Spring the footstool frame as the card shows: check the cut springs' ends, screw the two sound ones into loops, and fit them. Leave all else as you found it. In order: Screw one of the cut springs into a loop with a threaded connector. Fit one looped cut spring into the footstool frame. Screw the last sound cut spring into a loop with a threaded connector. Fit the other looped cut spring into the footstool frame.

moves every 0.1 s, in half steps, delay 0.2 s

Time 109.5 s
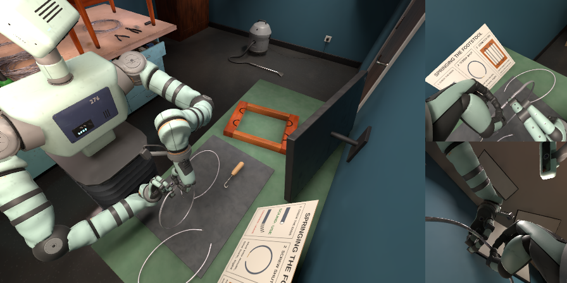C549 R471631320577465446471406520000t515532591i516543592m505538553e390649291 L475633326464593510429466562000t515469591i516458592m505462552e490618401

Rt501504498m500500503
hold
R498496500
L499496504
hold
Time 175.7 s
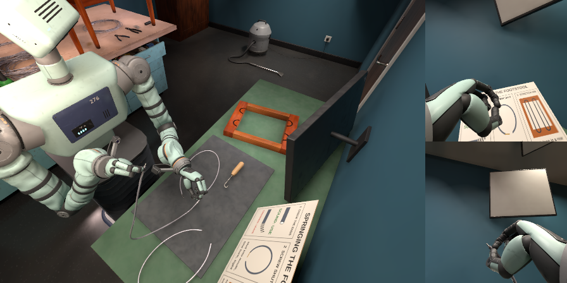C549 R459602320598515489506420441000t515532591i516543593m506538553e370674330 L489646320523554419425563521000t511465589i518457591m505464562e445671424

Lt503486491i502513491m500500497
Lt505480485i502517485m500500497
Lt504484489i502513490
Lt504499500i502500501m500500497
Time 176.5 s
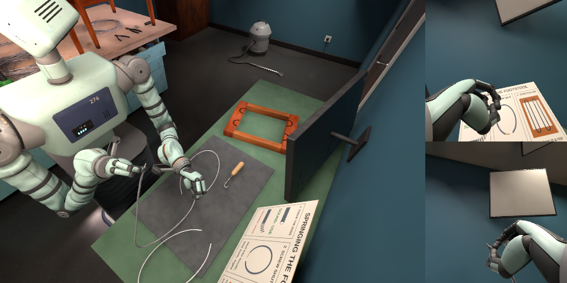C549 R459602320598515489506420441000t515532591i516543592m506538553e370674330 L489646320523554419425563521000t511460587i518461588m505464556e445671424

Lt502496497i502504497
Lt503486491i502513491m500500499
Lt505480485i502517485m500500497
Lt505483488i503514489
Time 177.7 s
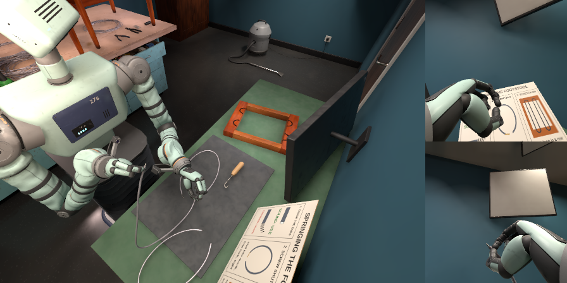C549 R459602320598515489506420441000t515532591i516543592m506538553e370674330 L489646320523554419425563521000t512466589i520456591m505463559e445671424

Re508468374 L498496500t505482486i503515487
Rt501512494i504486487e514450367 Lt503501501i502498502m500500497
Rt501514492i504484485e519436373 Lt502509505i501489508
Rt502517490i505482483e522424384 Lm500500502
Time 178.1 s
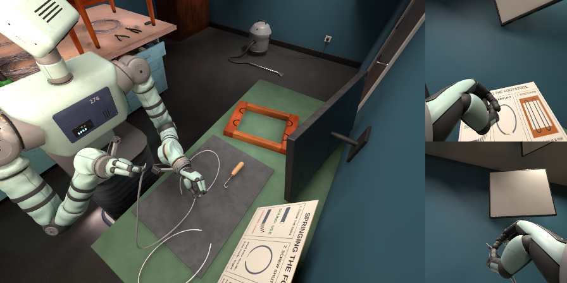C549 R459602320598515489505420441000t515532591i516543592m506538553e372667306 L489645320523554419425563521000t510458585i518466584m505463556e445671424

R499496504t502519488i505481480e526412395 Lm500500504
Rt503521486i506479478e529404408 Lt501504501i501497501m500500504
Rt503522485i506478476e531402423 Lt502497498i501504497m500500502
Re531410442 Lt503487492i502513491m500500499
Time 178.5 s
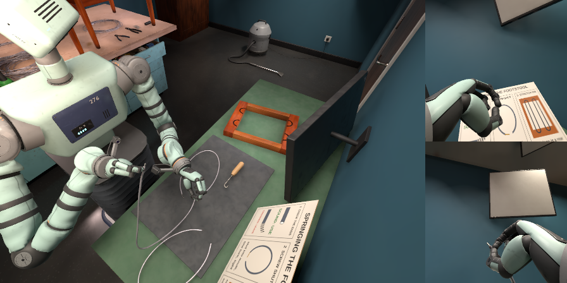C549 R459602320598514489505420441000t515532590i516543592m506538553e376653288 L489645320523554419425563521000t511465589i519456592m505463558e445671424

Re518444467 Lt505480486i502517486m500500497
Li503515488
Rt503520488i506479478 Lt503500500i502499501m500500497
R498496501t502516491i505482482m500500499 Lt503509505i501490507
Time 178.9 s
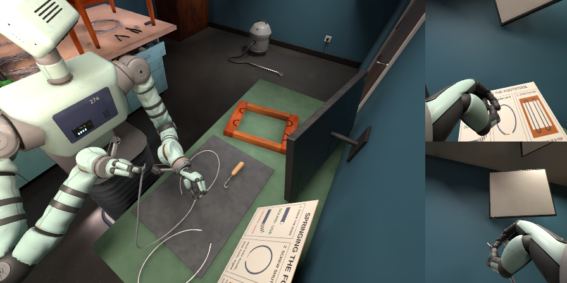C549 R459602320598514489505420441000t515533590i516543592m506538553e381635275 L489645320523554419425563521000t510458585i518465585m505463557e445671424

Rt501511494i504485486m500500498 Lt502509505m500500501
Rt500509496i503486488m500500499 Lt501508504m500500504
Lt501505502
R502492500498496501500m500500501 L500496508502504500500i501499500m500500503
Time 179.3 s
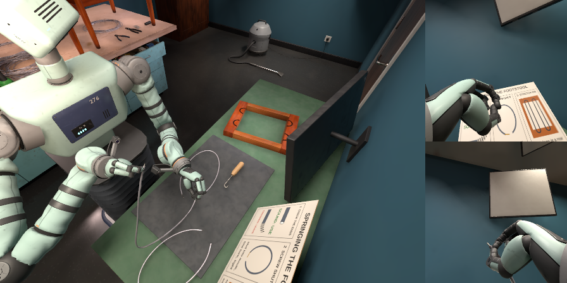C549 R458602320598515489506420440000t515532590i516543592m506538551e381635275 L489645320523554419425563521000t510462588i519459590m505463556e445671424

R511478497493488504500 L506494526509516498500t501503500i500498500m500500502
R518466492488482505500 L509492541515526497500t501509501i498492501m500500502
R518460492486482507500t501511494i504485486 L507492547517530498500t501512502i497488501m500500503
R514462495486480507500t501514492i504483484e476420463 L505492547517532498500t501509501m500500502
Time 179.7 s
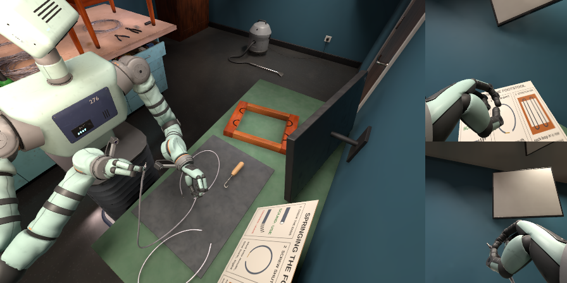C549 R460599319598517495511418444000t515532591i516543592m506538552e380631272 L490645323517558420428563530000t512467589i519455591m505463560e450670428

R511462497486480507500t502516491i505482482e475418469 L504494544517534498500t501505500
R509464496486480507500t502519489i505480480 L502494542517532496500i498499500
R505466497488480507500t503521486i506479477 L501494539517532496500t501500500
R502468499487480509500t503522485i506478475 L499496537519532498500
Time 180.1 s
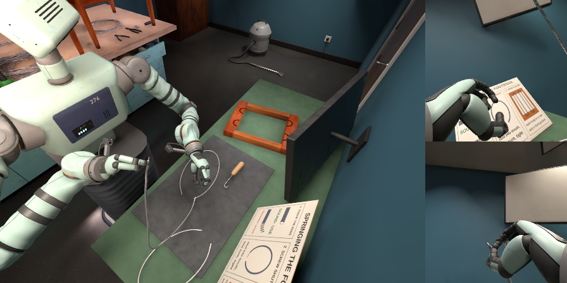C549 R464592318597522507523413456000t515532591i516543592m506538552e376614265 L491645333500568426439559554010t513477590i517444592m505463562e469659445

R500468500486480509500 L498496534519532498500t501499500
R500470502486480507500i506478476 L496498534519532498500
R497470503486480507500 L494498532519532498500e551372527
R495472505486480507500 L495500530517532498500e542372514
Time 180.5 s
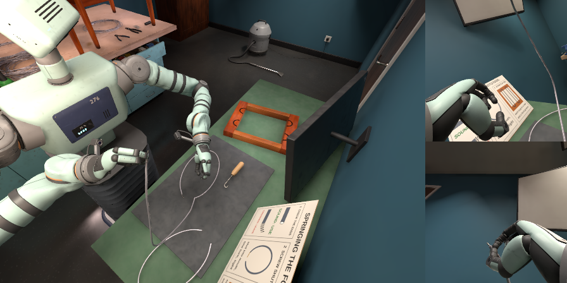C549 R465586318594529519534411469000t515533590i516543592m506538552e368600261 L490645341485577438456551574010t514476590i515445592m505463562e484638457

R492474506488480507500 L495500528517532498500e530388503
R492476508488480507500t502521486 L494500525519530498500
R492476508486480507500t502520487i506479477 L490500522519530498500
R490476508486480507500t502521486i506478476 L488500518517532498500
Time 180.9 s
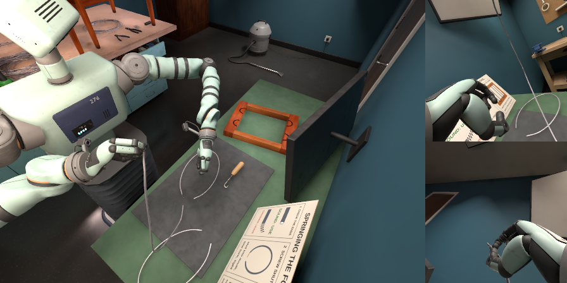C549 R464581319588537530543411484000t515533590i516543592m506538552e362590261 L489646348474585454476541588009t514476590i515445592m505463562e493613461

R489478510486478507500 L484502517517534498500
R489480512486478507500t501517490i505481481 L482504514519532498500
R489482512488480507500t500513493i504483484m500500499 L483506512517530498500
R487482511487480509500t500510495i504486487 L481506512517532498500
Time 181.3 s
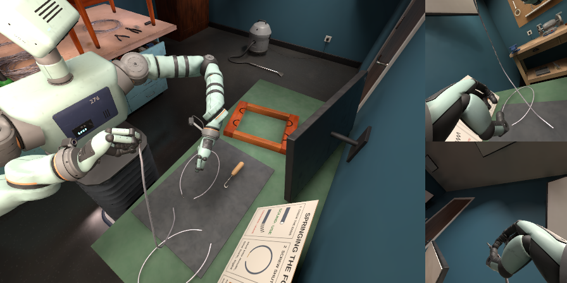C549 R463577321580545539548413501000t515533590i516543592m506538552e357582262 L486648353467590473499528596009t514476590i515445592m505463562e494608459

R487482511486480509500t500509496i503486488m500499500 L479506509517532496500
R487484511486480507500t500511495i504485487m500500501 L478508507519530496500
R489486510486480507500t500513493i504484485 L476510505519530496500
R490488508486480507500t500509496i503486488 L475510502517530498500
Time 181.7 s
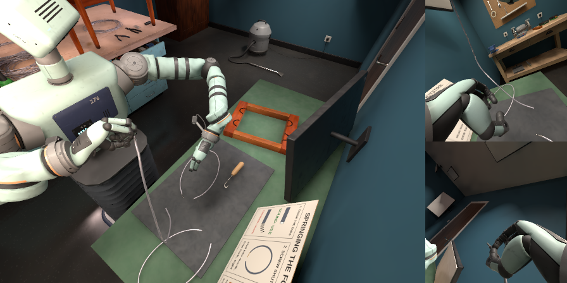C549 R460574324571554545552417518000t515532591i516542592m506538552e354575263 L482650355465593493523516596009t514476590i515445592m505463562e496609453

R490488508488480507500t500510495i504486487 L473512502517530498500
R492490508488484507500i503486488 L475510500515526497500
R495494505493492504500 L485502501509514498500
hold
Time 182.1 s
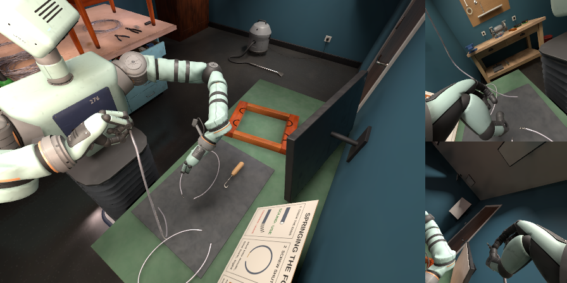C549 R458572326560562549553422534000t515532591i516542592m506538552e354569265 L477653356467593514545503589009t514476590i515445592m505463562e498608444

hold
hold
hold
hold
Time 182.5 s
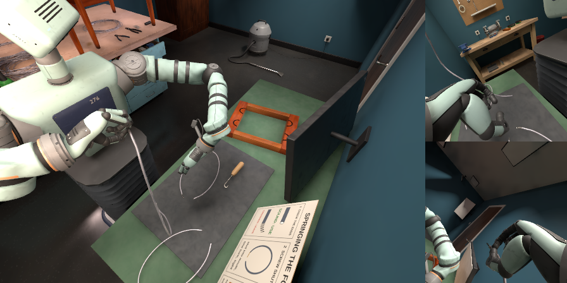C549 R458572326559564549553424537000t515532591i516542592m506538552e354567266 L476653356468593517548500588009t514476590i515445592m505463562e499608440

hold
L498498501
hold
hold
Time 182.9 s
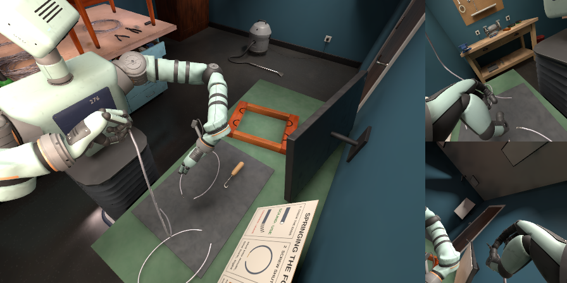C549 R458572326559564549553423536000t515532591i516542592m506538552e354567266 L476653356468593517548500588009t514476590i515445592m505463562e499608440

hold
hold
hold
R514522510501502496500
R529546515503504495500
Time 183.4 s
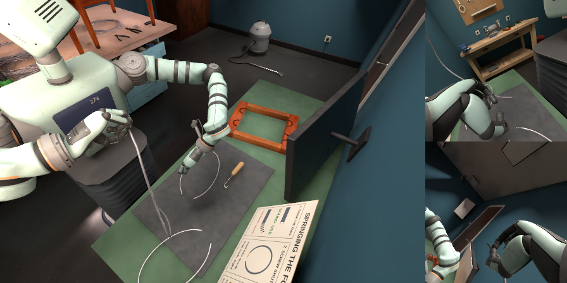C549 R458572326559564549553423536000t515532591i516542592m506538552e354567266 L476654356468593517548500588009t514476590i515445592m505463562e499608441

R528558513503506495500
R518564509504508493500
R511566505504508493500 L498498501
R509566498504510493500 L494500501
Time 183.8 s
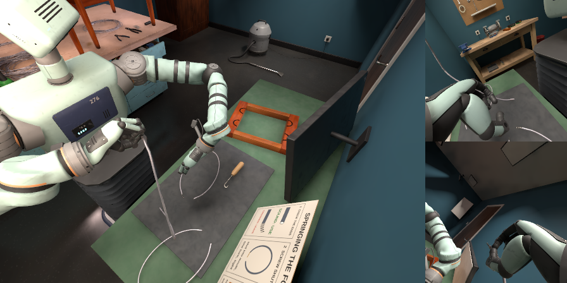C549 R463581328562562549552421534000t515532591i516542592m506538552e360575263 L476654356468593517548500588009t514476590i515445592m505463562e499608440

R506566491504512491500 L491506496
R506564483504514491500 L486514490
R502562474504518493500e487582501 L484520488e500508484
R497560468502520492500e478578505 L482522488
